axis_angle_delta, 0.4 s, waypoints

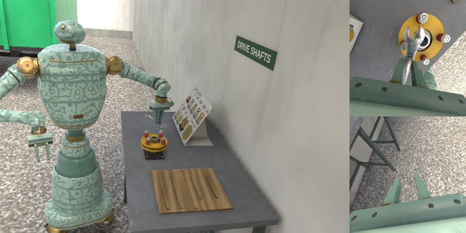R 456 -219 76, 71 4 -70, 5 -100 0, 33. L 408 404 181, 3 -8 -100, 13 -99 8, 18. Base. Camera 1786 -248 890, -80 44 -40, 44 89 10

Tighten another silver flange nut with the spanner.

right position: 0.0 0.0 0.0
left position: 5.3 -8.5 -0.7; rotation: -0.06 -0.07 1.00 45.9; gripper: 0.0
base: 0.0 0.0 0.0
